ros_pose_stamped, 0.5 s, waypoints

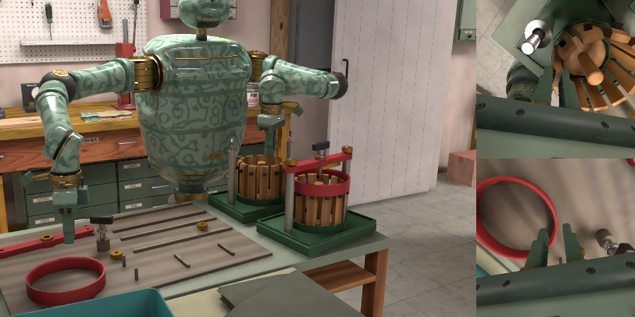R 438 -632 92, -1 -1 -100, -90 44 0, 22. L 357 60 166, -1 1 -100, 41 -91 -1, 11. Base. Camera 1511 -1031 570, -74 62 -26, 64 77 1
right_pose: {position: {x: 0.4382, y: -0.6315, z: 0.0917}, orientation: {x: 0.528, y: -0.849, z: 0.002, w: 0.005}}
right_gripper: {position: 0.0219}
left_pose: {position: {x: 0.3575, y: 0.0599, z: 0.1658}, orientation: {x: -0.978, y: -0.207, z: 0.003, w: 0.005}}
left_gripper: {position: 0.0109}
base: {forward: 0.0000, left: 0.0000, turn_left: 0.000}

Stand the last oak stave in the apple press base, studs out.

right_pose: {position: {x: 0.4382, y: -0.6313, z: 0.0919}, orientation: {x: 0.528, y: -0.849, z: 0.002, w: 0.005}}
left_pose: {position: {x: 0.3578, y: 0.0600, z: 0.1470}, orientation: {x: -0.978, y: -0.207, z: 0.003, w: 0.005}}
left_gripper: {position: 0.0000}
base: {forward: 0.0000, left: -0.0001, turn_left: 0.000}
